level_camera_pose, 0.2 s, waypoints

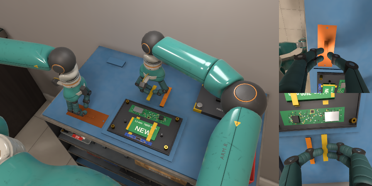R 23 653 508, -2 100 -1, -91 -1 42, 7, tips 0 -13 130, 12 11 131, -12 11 131. L -223 639 433, 1 100 1, 41 -1 91, 8, tips 0 13 146, 12 -12 147, -12 -12 146. Base. Camera 700, -3 79 61, 100 4 0
R506663377498600499409499542007t500500500i500500500m500500500 L444660358501600501541499591008t500500500i500500500m500500500 B500500500

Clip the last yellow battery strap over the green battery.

R500662366498600499409499542000t500506497i500495497m500496498 Li500501499
